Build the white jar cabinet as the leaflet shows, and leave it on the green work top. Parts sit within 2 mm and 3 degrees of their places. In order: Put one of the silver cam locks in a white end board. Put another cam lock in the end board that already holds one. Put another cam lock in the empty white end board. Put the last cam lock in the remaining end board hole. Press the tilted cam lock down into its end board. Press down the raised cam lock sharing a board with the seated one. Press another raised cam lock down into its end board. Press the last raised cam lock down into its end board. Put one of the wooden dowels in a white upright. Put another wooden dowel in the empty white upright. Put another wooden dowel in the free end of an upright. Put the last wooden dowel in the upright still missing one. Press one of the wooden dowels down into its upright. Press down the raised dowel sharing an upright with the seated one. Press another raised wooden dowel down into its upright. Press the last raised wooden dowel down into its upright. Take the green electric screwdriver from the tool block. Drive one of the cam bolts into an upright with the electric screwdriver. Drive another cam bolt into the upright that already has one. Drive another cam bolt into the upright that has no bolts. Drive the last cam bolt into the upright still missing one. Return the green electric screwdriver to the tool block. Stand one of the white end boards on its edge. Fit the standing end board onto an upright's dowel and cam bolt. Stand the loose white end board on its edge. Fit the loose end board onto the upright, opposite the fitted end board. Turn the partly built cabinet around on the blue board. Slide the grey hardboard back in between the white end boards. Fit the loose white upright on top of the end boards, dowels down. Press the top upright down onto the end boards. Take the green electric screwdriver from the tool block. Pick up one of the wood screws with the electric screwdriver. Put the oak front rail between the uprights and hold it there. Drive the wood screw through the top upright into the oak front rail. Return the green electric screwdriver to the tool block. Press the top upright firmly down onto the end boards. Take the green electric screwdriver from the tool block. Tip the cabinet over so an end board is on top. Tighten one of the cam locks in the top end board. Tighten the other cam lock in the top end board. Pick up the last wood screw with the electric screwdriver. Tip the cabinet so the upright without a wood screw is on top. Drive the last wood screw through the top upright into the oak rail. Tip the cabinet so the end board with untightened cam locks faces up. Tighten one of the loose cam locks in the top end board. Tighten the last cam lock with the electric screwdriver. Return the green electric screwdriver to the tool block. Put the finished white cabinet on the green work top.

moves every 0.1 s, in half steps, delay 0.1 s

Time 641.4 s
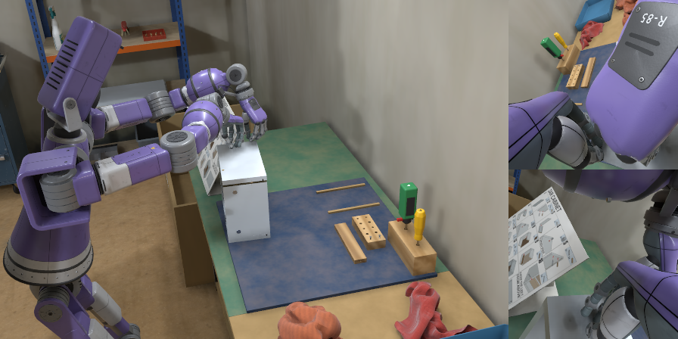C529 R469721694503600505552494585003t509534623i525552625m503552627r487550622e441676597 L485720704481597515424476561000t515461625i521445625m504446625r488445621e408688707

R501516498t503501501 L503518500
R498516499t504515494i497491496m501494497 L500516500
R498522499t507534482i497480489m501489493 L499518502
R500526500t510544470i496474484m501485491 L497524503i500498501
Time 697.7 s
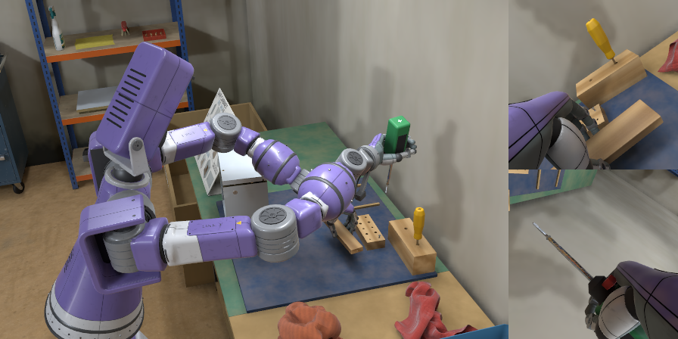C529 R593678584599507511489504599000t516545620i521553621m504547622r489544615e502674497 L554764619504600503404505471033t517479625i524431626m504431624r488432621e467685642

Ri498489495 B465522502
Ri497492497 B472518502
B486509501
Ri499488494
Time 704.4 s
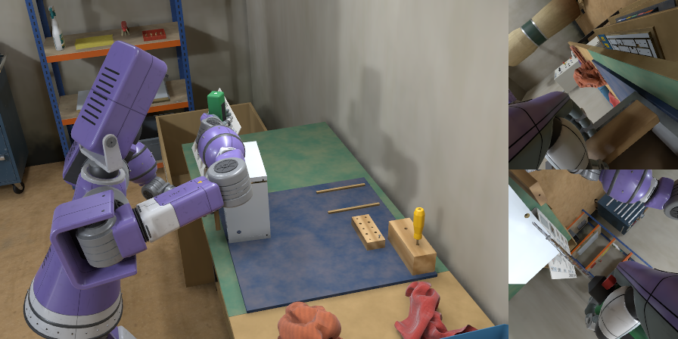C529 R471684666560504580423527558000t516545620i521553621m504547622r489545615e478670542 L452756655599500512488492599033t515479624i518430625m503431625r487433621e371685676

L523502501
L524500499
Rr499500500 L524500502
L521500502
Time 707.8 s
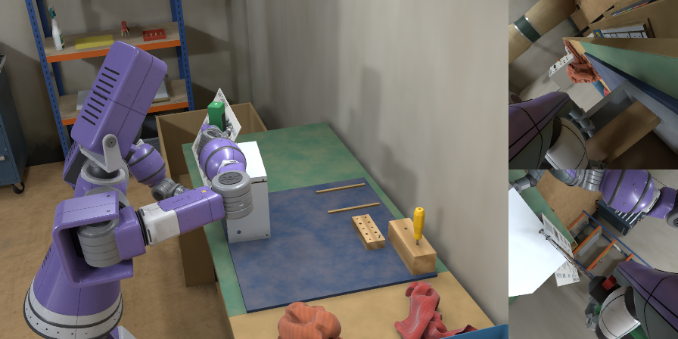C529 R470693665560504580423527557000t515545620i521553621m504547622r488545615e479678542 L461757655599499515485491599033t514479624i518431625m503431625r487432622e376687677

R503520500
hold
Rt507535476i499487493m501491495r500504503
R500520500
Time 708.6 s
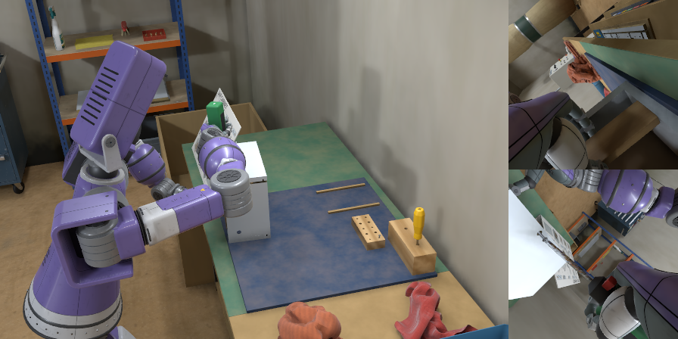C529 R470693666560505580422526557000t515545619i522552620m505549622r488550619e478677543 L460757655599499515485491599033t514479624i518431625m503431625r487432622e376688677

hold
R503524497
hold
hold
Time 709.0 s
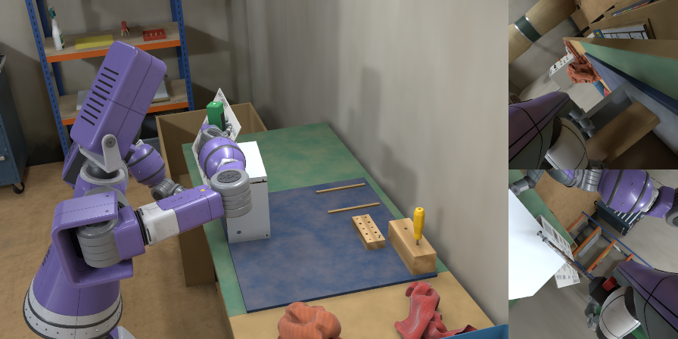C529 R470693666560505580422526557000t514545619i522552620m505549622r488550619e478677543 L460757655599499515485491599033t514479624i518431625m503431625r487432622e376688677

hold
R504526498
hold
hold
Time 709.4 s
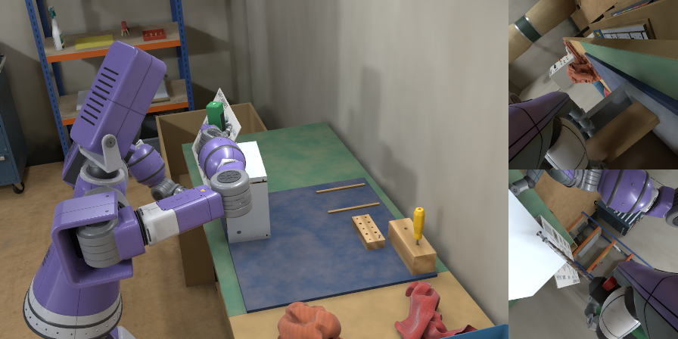C529 R470693666560505580422526557000t514545619i522552620m505549622r488550619e478678543 L460757655599499515485491599033t514479624i518431625m503431625r487432622e376688677

hold
R504528498
hold
hold
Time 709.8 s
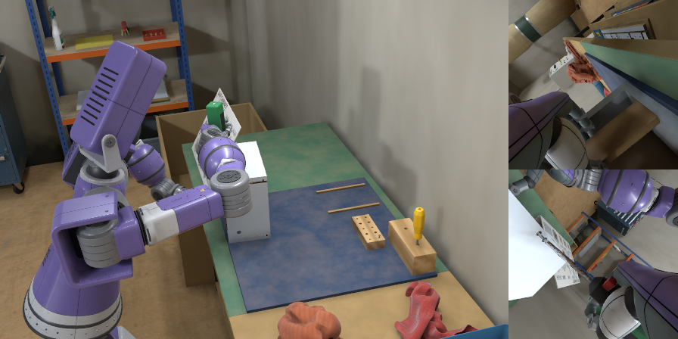C529 R470693666560506580422526557000t514545619i522552620m505549622r488550619e478678543 L460757655599499515485491599033t514479624i518431625m503431625r487432622e376688677

hold
R505530497
hold
hold
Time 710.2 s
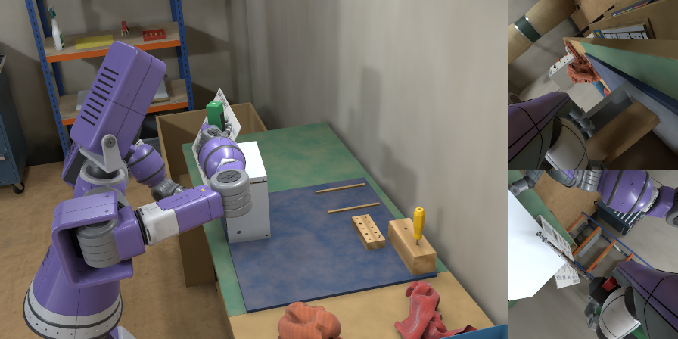C529 R470693666560506580422526557000t514545619i522552620m505549622r488550619e478678543 L460757655599499515485491599033t514479624i518430625m503431625r487432622e376688677

R504532498
hold
hold
hold
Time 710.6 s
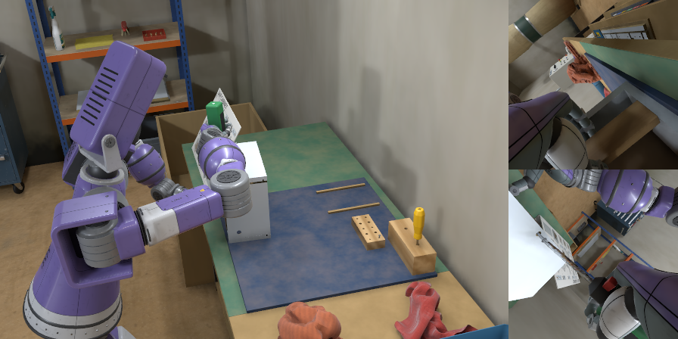C529 R470693666560506580422526557000t514545619i522552620m505549622r488550619e478678543 L460757655599499515485491599033t514479624i518430625m503431625r487432622e376688677

hold
R504534495
hold
hold
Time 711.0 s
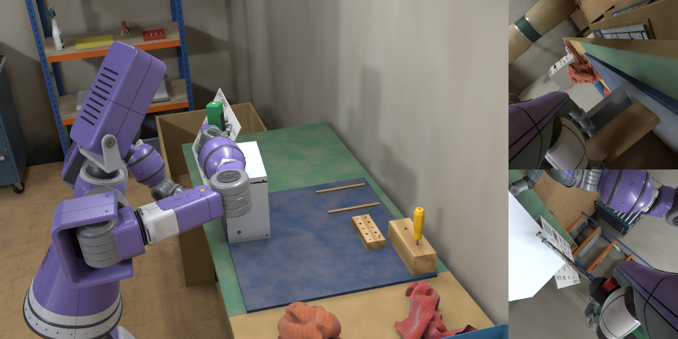C529 R469693666560506580422526557000t514545619i522552620m505550622r488550619e478678543 L460757655599499515485491599033t514479624i518430625m503431625r487432622e376688677

hold
R504536498
hold
R505536497
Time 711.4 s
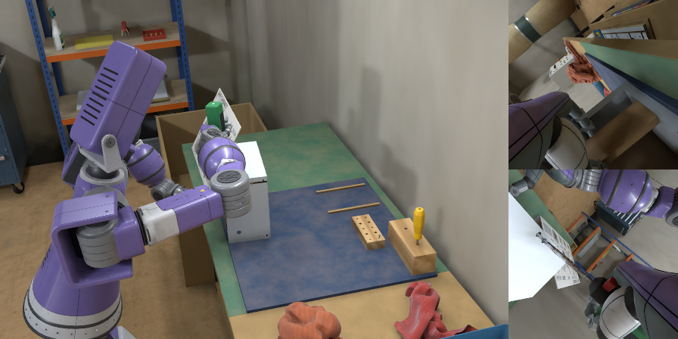C529 R469693666560506580422526557000t513545619i522552620m505550622r488550619e478678543 L460757655599499515485491599033t514479624i518430625m503431625r487432622e376688677

hold
R505538497
hold
hold
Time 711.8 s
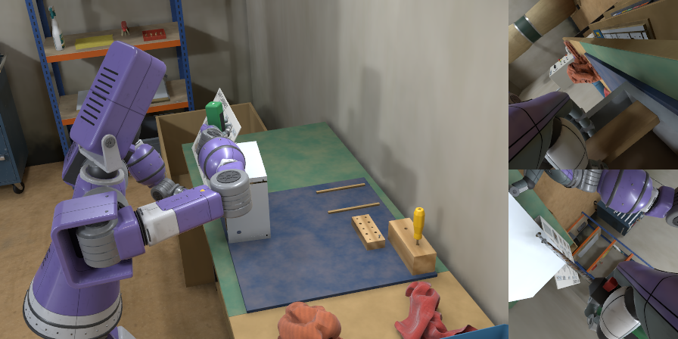C529 R469693666560506580422526557000t513545619i522551620m505550622r488551619e478678543 L460757655599499515485491599033t514479624i518430625m503431625r487432622e376688677

hold
hold
hold
hold
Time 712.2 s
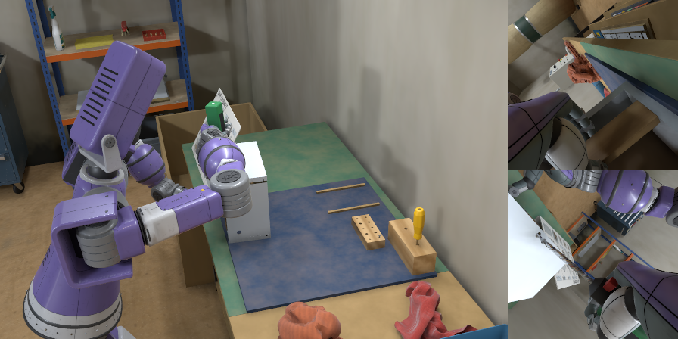C529 R469694666560506580422525557000t513545619i522551620m505550622r488551619e478678543 L460757655599499515485491599033t514479624i518430625m503431625r487432622e376688677

hold
hold
Li501534486r500509497
hold
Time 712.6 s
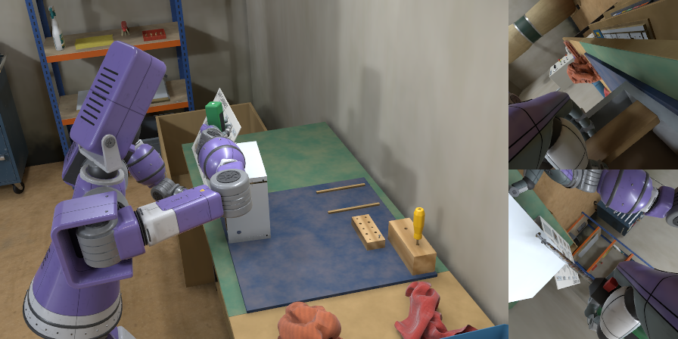C529 R469694666560506580422526557000t513545619i522551620m505550623r488551619e478678543 L460757655599499515485491599033t514479624i518430625m503431625r487432622e376688677

hold
L503502503i498531487r500508497
hold
hold
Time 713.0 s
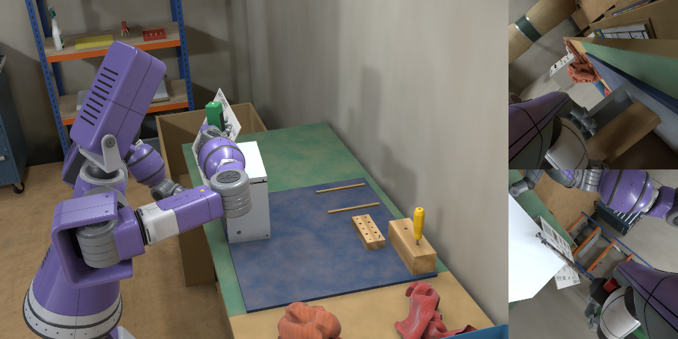C529 R469694666560506580422526557000t513545619i522551620m505550623r488551619e478678543 L460757655599499515485491599033t515479624i521430626m503431624r487433621e376688677

Lt504449475i504535485r501507498
hold
hold
Lt502449475i500533486
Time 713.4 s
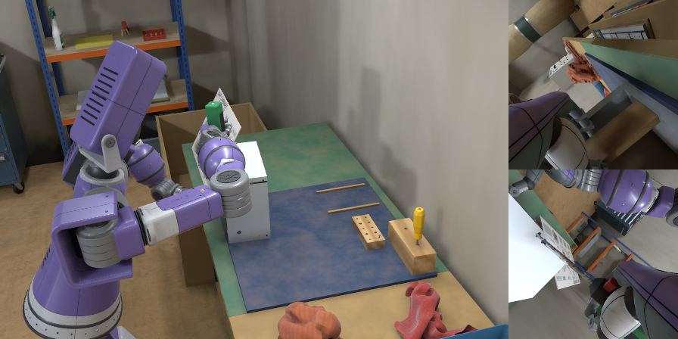C529 R469694666560506580422526557000t513545619i522551619m505550623r488551619e478678543 L460757655599499515485491599033t514479624i518431625m503431624r486432621e376687677

hold
Li499532487
Lt502449475i496530488
Li497531487
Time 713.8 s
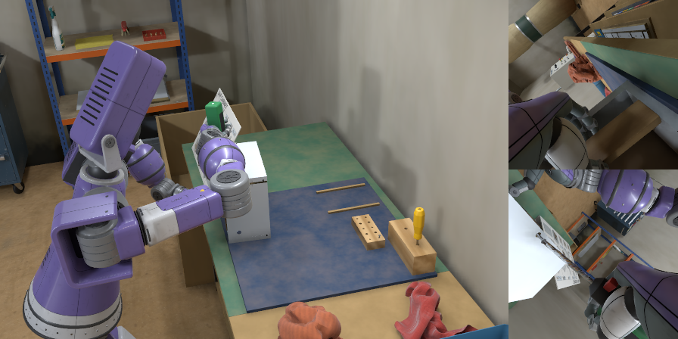C529 R469694666560506580422526557000t513545619i521551619m505550623r488551619e478678543 L460757655599499515485492599033t515479624i523430626m504431624r486432621e376688677

Li499533486
Lt503449475i495531488
hold
Ri498489495
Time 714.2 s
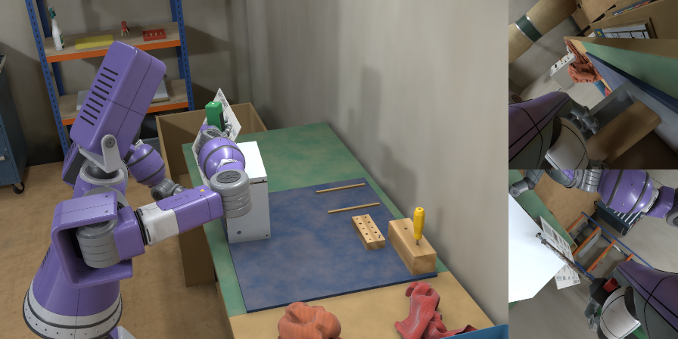C529 R469694666560506580422526557000t513546619i521551619m505550623r488551619e478678543 L460757655599499515485492599033t515479625i526431626m504431624r486432621e376688677

hold
hold
hold
hold
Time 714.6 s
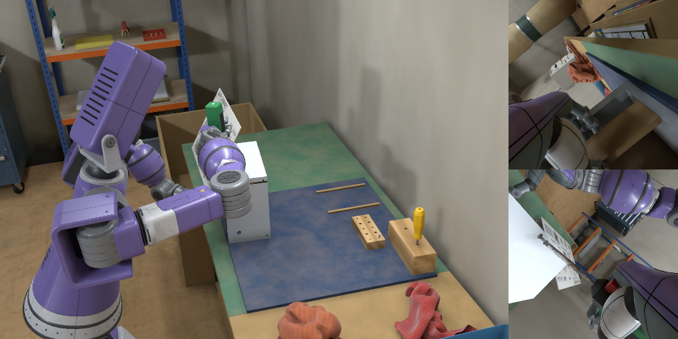C529 R469694665560506580422526557000t511545619i518552620m505551623r488551619e478678543 L460757655599499515485492599033t515479624i526430626m504431624r486432621e376688677

hold
hold
hold
Lt504449475i493532487r501508498
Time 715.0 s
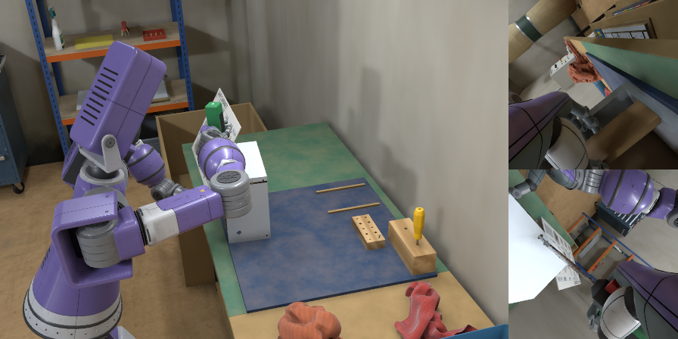C529 R469694665560506580422526557000t511545619i518552620m505551623r488551619e478678543 L460757655599499515485492599033t515479624i527430626m504431624r486432621e376688677

hold
hold
Rt510535477i502487494m500486493
hold
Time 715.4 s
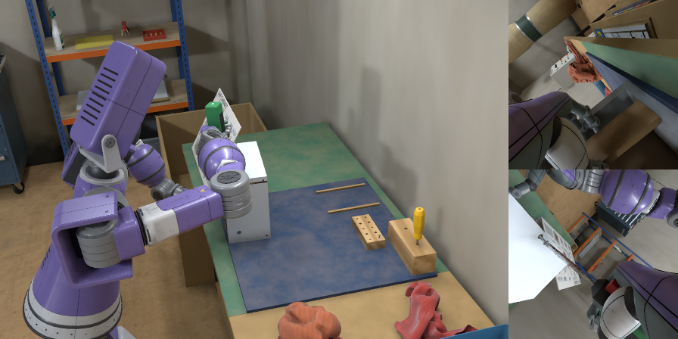C529 R469694665560506580422526557000t511545619i518552620m505551623r488551619e478678543 L460757655599499515485492599033t515480625i529431626m504432624r487433621e376688677

Lt505448475i491533486m501513496r502508497
hold
hold
hold
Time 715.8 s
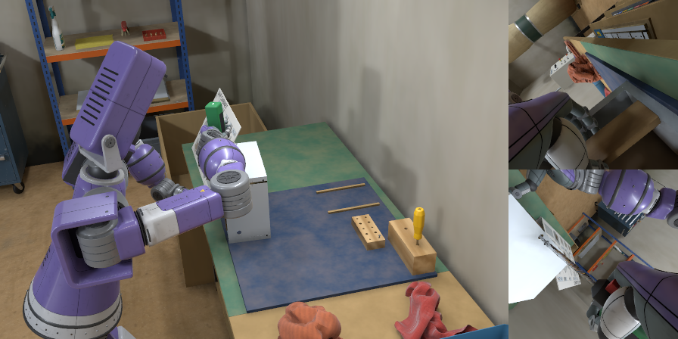C529 R469694665560506580422526557000t511545619i518551620m504551623r488551619e478678543 L460757655599499515485491599033t515479624i523430626m504431625r487433621e376688677

hold
hold
hold
hold
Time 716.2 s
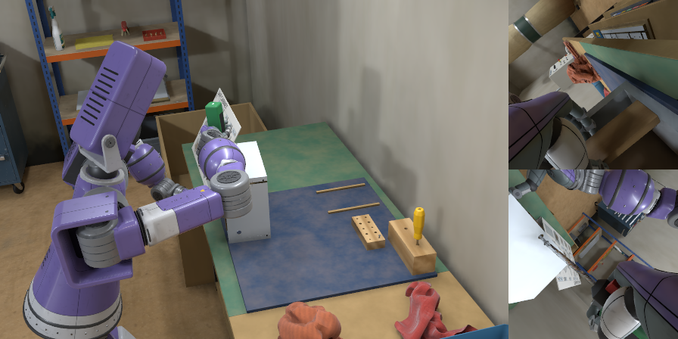C529 R469694665560506580422526557000t511545619i518551620m504551624r488551619e478678543 L460757655599499515485491598033t515479624i521430626m504431625r488433621e375687677

hold
Li499534485r500507498
hold
hold
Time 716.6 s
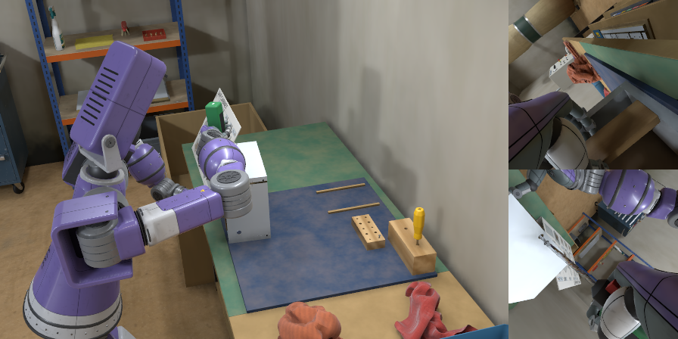C529 R469694665560506580422526557000t511545619i518551620m504551624r488551619e478678543 L460757655599499515485491598033t515479624i521430626m504431625r488433621e375687677

hold
R506526500
R506520500
R504514498
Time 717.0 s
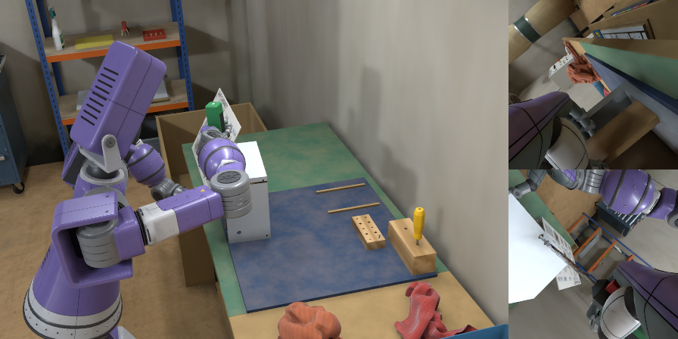C529 R470694665560506580422526557000t511545619i518551620m504551624r488551619e478678543 L460757655599499515485491598033t515479624i520431626m504431625r487433621e375687677

R503510500
R503506500
R503502500
R501500498
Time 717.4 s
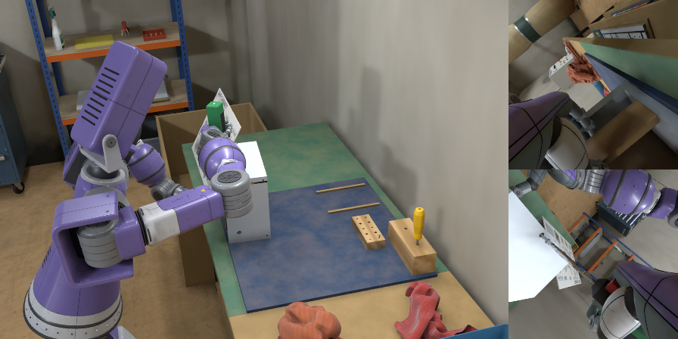C529 R470694666560506580422527557000t512545619i518551620m504551623r488550619e479678543 L460757655599499515485491599033t515479624i520431626m504431625r487433621e375687677

R501502498
hold
hold
R500500500t509533479i502488495m501488494
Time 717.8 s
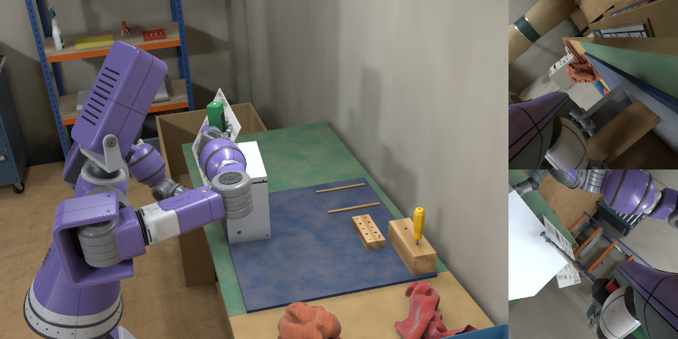C529 R470694665560505580423527557000t512545619i518552620m504551623r488550619e479678543 L461757655599499515485491599033t515479624i520431626m504431625r487433621e375687677

R500500500501500498500t506524488i502492497m501491496
Rt502508497i500497499m501497499
Rt499499500i498500500m500501500r500501500
Rt499499500i498501500m499501500r500502500
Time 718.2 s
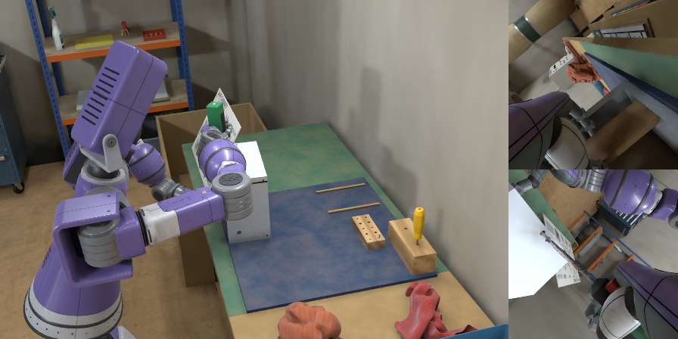C529 R470694665560503580423527558000t513544620i520552621m505551624r488550619e479679543 L461757655599499515485491599033t515479624i520431626m504431625r487433621e375687677

Rt499499500i499502500m500502500r500503500
Rt500499500i499502500m500502500r500503500
Rt500498500i499503500m500503500r500503500
Rt500498499m500502499
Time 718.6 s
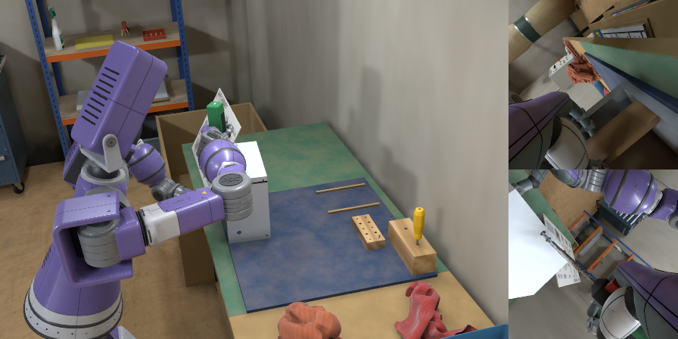C529 R470694665561503580423527558000t512541620i518555621m504554624r488553619e479679542 L461757655599499515485491599033t515479624i520431626m504431625r487433621e375687677

hold
hold
R500500500t500501500
R500498500502500507500t500501500
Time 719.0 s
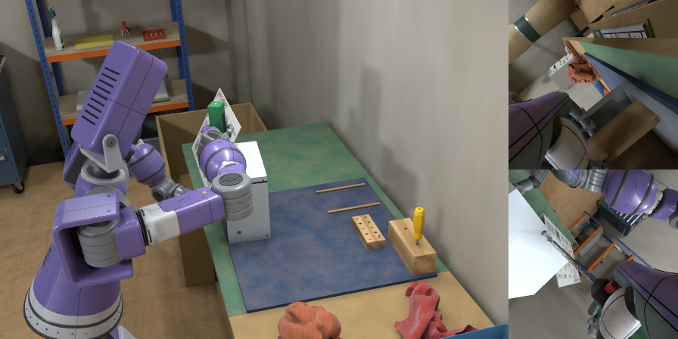C529 R470694665560503580423528557002t512540620i517557621m504556623r488555619e479679542 L461757655599499515485491599033t515479624i520431626m504431625r487433621e375687677

R501496498505500509500
R501494498505500512500m500499500
R498494499507500514500
R498494499507500514500i499500499
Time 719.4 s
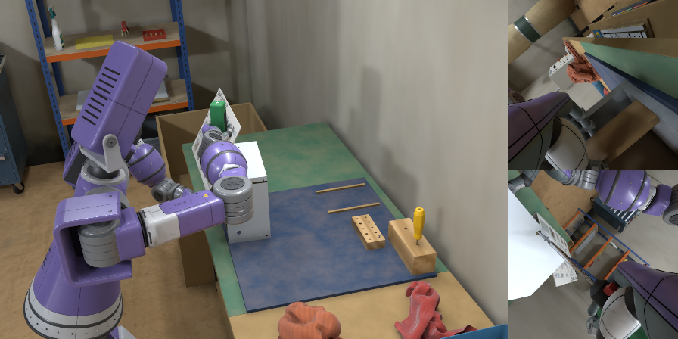C529 R470693665560505580421521558001t512540620i517557621m504556623r488555619e479681542 L461757655599499515485491599033t515479624i520431626m504431625r487433621e375687677

R498494499508500512500
R500494500508500512500t499500500
R501494498507500514500
R501494498505500512500
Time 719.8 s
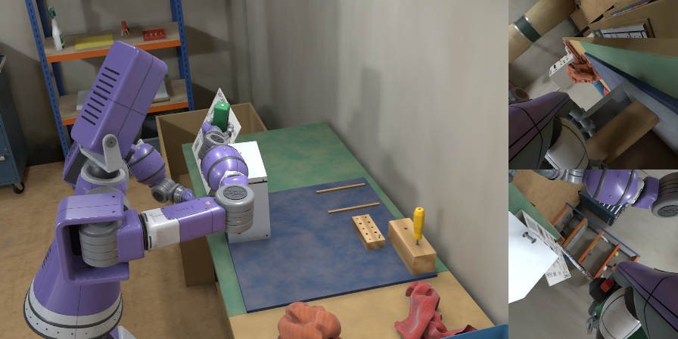C529 R470692665560505580420511559001t513540620i517557620m504556623r488555619e479687541 L461757655599499515485491599033t515479624i520431626m504431625r487433621e375687677

R498494499505500509500i500500501
R498496499503500505500
hold
Rt499501500i500499500
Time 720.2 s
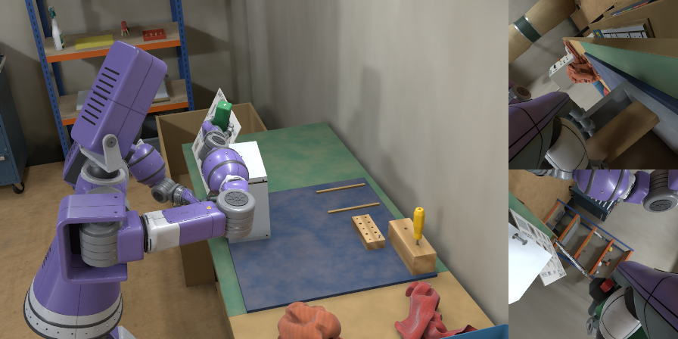C529 R470691665559506580419504559002t512540620i517557621m504556623r488555619e479691540 L461757655599499515485491599033t515479624i520431626m504431625r487433621e375687677

Rt502490505i503509504m500500502r499503503
Ri504512505m500498502r499501503
R500500500t503492503
Ri502504501m500495500r500496500
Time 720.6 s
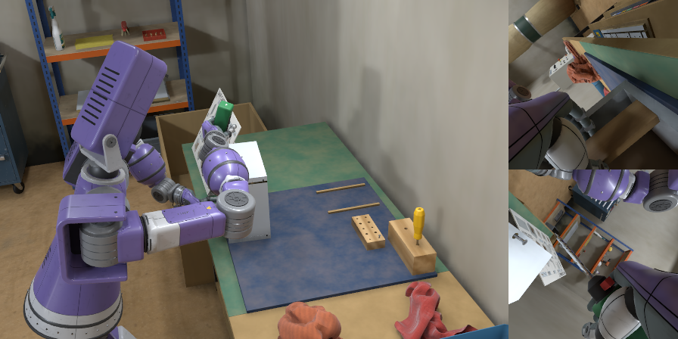C529 R470691665559506580419504559015t514531624i520567625m504555625r487557622e479691540 L461757655599499515485491599033t515479624i520431626m504431625r487433621e375687677

Rt501509498i500495499m500499499r500499500
Rt500520495i499488497m501497498
Rt501529490i499483495m501496496
Rt501527490i499483495m501495497
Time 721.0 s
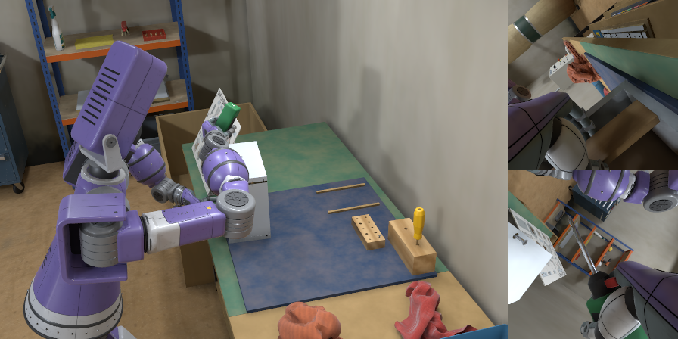C529 R470691665559506580420504559011t516533624i521567625m504552624r487555622e479691540 L461757655599499515485491599033t515479624i520431626m504431625r487433621e375687677

Rm500496498
Ri499487497
hold
hold
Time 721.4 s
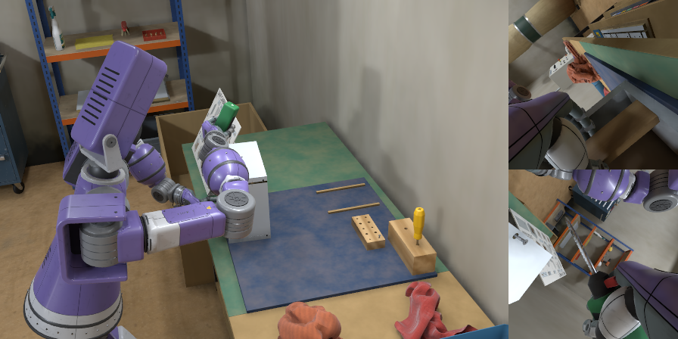C529 R470691665559506580419504559005t515536623i521564624m504549622r487555622e479691540 L461757655599499515485491599033t515479624i520431626m504431625r487433621e375687677

hold
hold
R497498500
hold
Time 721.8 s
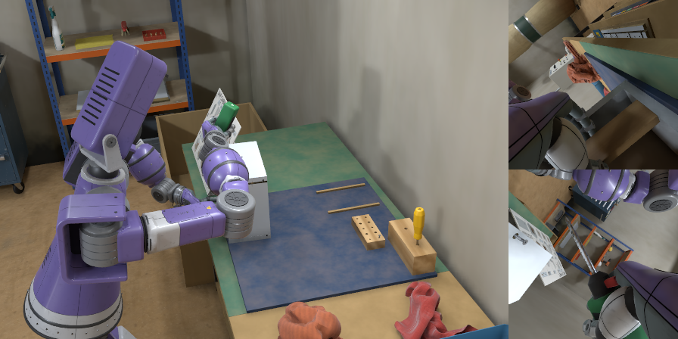C529 R470691665559506580420504559006t515536623i521565624m504549622r487555622e479691540 L461757655599499515485491599033t515479624i520431626m504431625r487433621e375687677

hold
R500500500
hold
Rt504529487i499482494m500497499
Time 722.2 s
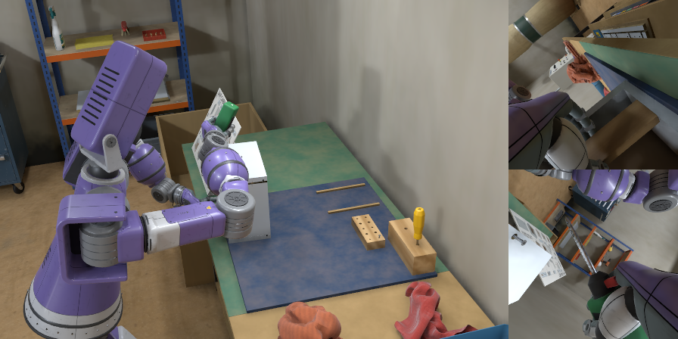C529 R470691665559506580420504559006t515536623i521565624m504549622r487555622e479691541 L461757655599499515485491599033t515479624i520431626m504431625r487433621e375687677

Rt507542474i499473489m500493496
Rt507544473i499473489m501492496
Rt507542474m501492496
Ri496479492
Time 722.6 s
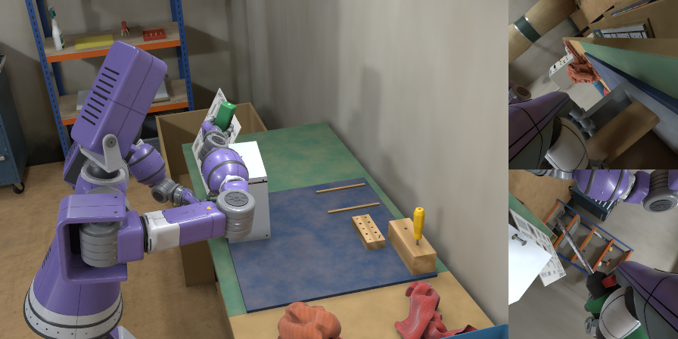C529 R470691665559506580419504559000t514540621i525559621m505548622r487555622e479691541 L461757655599499515485491599033t515479624i520431626m504431625r487433621e375687677

hold
hold
R498492499501500493500 L500498500
R498486499503500484500
